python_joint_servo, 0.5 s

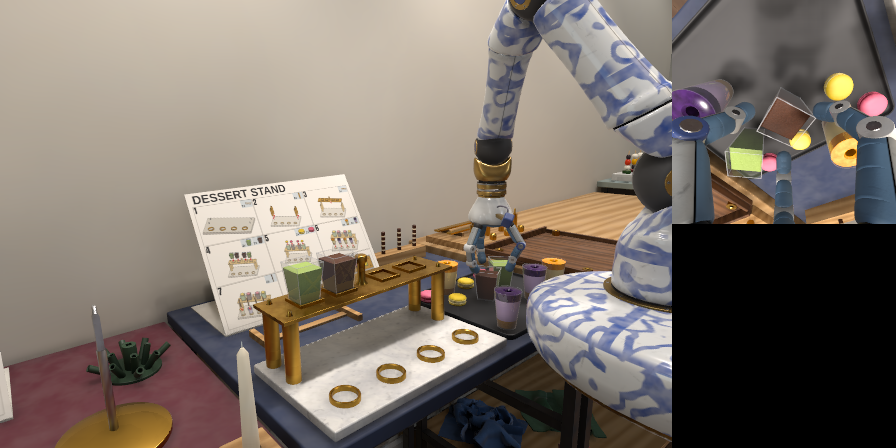R joints -24 30 -42 127 36 35 -69, 410 -78 85, 0 0 -100, 91 42 0, 67, tips 0 -42 147, 36 21 146, -36 21 146. Torso joints 525. Base. Camera -152 753 399, 78 -58 -22, -61 -79 -4
arm.servo_j([-0.417, 0.522, -0.738, 2.218, 0.621, 0.614, -1.213])
arm.gripper.move(0.067)
arm.move_thumb(0.000, -0.042, 0.147)
arm.move_index(0.036, 0.021, 0.146)
arm.move_middle(-0.036, 0.021, 0.146)
torso.move(0.525)
base.move(0.000, 0.000, 0.000)

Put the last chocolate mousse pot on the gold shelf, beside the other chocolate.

arm.servo_j([-0.393, 0.563, -0.711, 2.227, 0.699, 0.579, -1.281])
arm.gripper.move(0.068)
arm.move_thumb(0.000, -0.041, 0.146)
arm.move_index(0.037, 0.021, 0.146)
arm.move_middle(-0.036, 0.020, 0.146)
